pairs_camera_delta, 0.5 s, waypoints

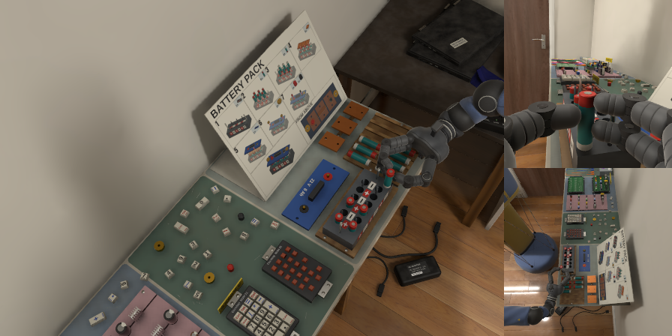R 337 17 1155, -78 56 -28, -62 -62 47, 11, tips 0 -18 159, 15 15 160, -15 15 161. Base. Camera 1092, -9 -54 -83

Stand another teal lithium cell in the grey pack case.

position x=-1 y=+0 z=+0 grip=+12 thumb thumb_x=+0 thumb_y=-5 thumb_z=+0 index index_x=+0 index_y=+7 index_z=+0 middle middle_x=+0 middle_y=+7 middle_z=+0 | base forward=+0 left=+0 turn_left=+0.0
